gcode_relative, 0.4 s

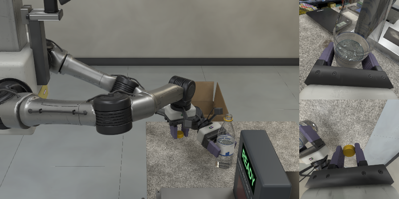R 590 -123 155, 0 1 -100, -94 -34 0, 30. L 759 -103 75, 57 -78 -26, -81 -59 0, 71. Camera 473 -1371 954, 1 88 -47, 100 -1 1

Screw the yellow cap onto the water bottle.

T1 G91 G1 X18.8 Y0.6 Z66.6 A-0.2 B-0.1 C12.6 S0.0
T2 G91 G1 X0.0 Y0.0 Z0.0 A0.0 B0.0 C0.0 S64.6
